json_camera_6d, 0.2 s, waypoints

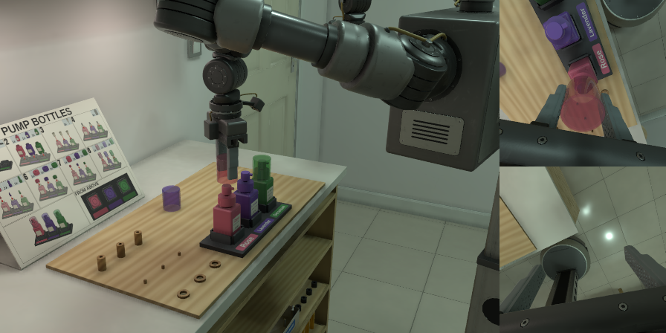R 307 -292 1595, 0 93 36, 64 -27 72, 110. L -49 6 1127, 0 93 36, 44 32 -84, 45. Base. Camera 595, 0 -93 -36
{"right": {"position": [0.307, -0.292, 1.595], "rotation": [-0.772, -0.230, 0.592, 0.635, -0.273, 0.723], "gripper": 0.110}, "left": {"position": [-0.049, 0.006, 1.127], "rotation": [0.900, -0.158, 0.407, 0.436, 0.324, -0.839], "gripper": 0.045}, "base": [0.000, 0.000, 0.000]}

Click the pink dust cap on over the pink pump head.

{"right": {"position": [0.308, -0.292, 1.596], "rotation": [-0.772, -0.230, 0.592, 0.635, -0.273, 0.723], "gripper": 0.110}, "left": {"position": [-0.050, 0.010, 1.125], "rotation": [0.904, -0.153, 0.399, 0.428, 0.328, -0.842], "gripper": 0.034}, "base": [0.000, 0.000, 0.000]}
